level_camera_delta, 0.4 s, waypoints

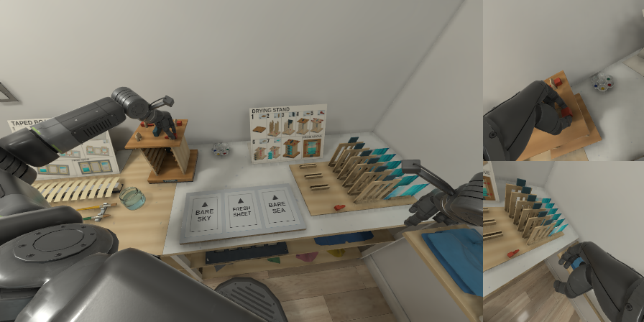R 452 404 189, 0 100 0, 84 0 55, 34, tips 14 22 125, 23 71 125, 6 71 126, -10 40 66, -21 39 60. L -289 413 559, 18 98 0, 11 -2 -99, 6, tips 15 -30 124, 16 -58 125, 6 -45 63, -10 -43 56, -22 -42 51. Base. Head 23 46. Camera 670, 0 72 70, 100 0 0

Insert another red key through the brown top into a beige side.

R500500500500500500501t500500500i500500500m500500500r500500500l500500500 L500499500500500500504t500503500i500497500m500501500r500500500l501501501 B500500500
